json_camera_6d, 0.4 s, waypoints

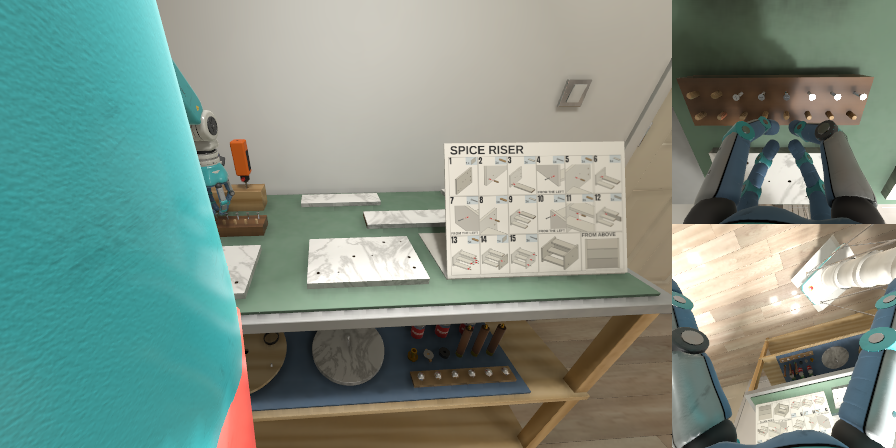R 353 70 -67, 0 87 50, -51 -43 74, 126, tips 0 -105 99, 104 0 100, 0 104 100, -104 0 100. L -320 -41 690, 0 87 50, 67 -37 65, 20, tips 0 16 123, 16 0 123, 0 -17 123, -16 0 123. Base. Head 59 30. Camera 400, 0 -87 -50
{"right": {"position": [0.353, 0.070, -0.067], "rotation": [-0.857, 0.257, -0.446, -0.515, -0.429, 0.742], "gripper": 0.126, "thumb": [0.000, -0.105, 0.099], "index": [0.104, 0.000, 0.100], "middle": [0.000, 0.104, 0.100], "ring": [-0.104, 0.000, 0.100]}, "left": {"position": [-0.320, -0.041, 0.690], "rotation": [-0.742, -0.335, 0.580, 0.670, -0.366, 0.646], "gripper": 0.020, "thumb": [0.000, 0.016, 0.123], "index": [0.016, 0.000, 0.123], "middle": [0.000, -0.017, 0.123], "ring": [-0.016, 0.000, 0.123]}, "base": [0.000, 0.000, 0.000], "head": [1.031, 0.523]}

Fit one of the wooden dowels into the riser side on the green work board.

{"right": {"position": [0.354, 0.070, -0.068], "rotation": [-0.857, 0.257, -0.446, -0.515, -0.429, 0.742], "gripper": 0.126, "thumb": [0.000, -0.105, 0.100], "index": [0.105, 0.000, 0.099], "middle": [0.000, 0.105, 0.099], "ring": [-0.105, 0.000, 0.099]}, "left": {"position": [-0.317, -0.008, 0.717], "rotation": [-0.748, -0.332, 0.575, 0.664, -0.368, 0.651], "gripper": 0.020, "thumb": [0.000, 0.016, 0.123], "index": [0.017, 0.000, 0.123], "middle": [0.000, -0.017, 0.124], "ring": [-0.017, 0.000, 0.123]}, "base": [0.000, 0.000, 0.000], "head": [1.030, 0.523]}
